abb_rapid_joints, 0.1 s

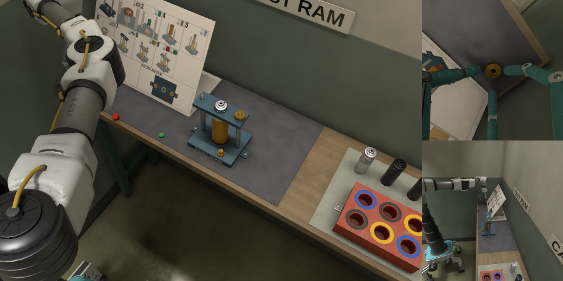R joints 82 -11 -97 47 89 -76 -36, 670 169 43, 2 8 -100, -7 99 8, 41, tips 0 -27 199, 23 14 199, -23 13 199. Torso joints 424. Base. Camera -74 -487 938, 54 17 -82, 29 -96 0
MoveAbsJ [82.5,-10.6,-96.8,46.9,88.8,-76.1,-35.8], vmax, fine, tool0;
g_MoveTo 41.3;
Set_thumb [0.0,-27.3,199.3];
Set_index [23.3,13.6,199.2];
Set_middle [-23.4,13.4,199.1];
Set_torso [424.1];
Set_base [0.0,0.0,0.0];

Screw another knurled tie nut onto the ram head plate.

MoveAbsJ [82.0,-10.5,-97.0,47.1,88.5,-75.6,-35.7], vmax, fine, tool0;
g_MoveTo 41.1;
Set_index [23.0,14.3,199.2];
Set_middle [-23.7,13.5,199.0];
Set_base [0.0,0.1,0.0];
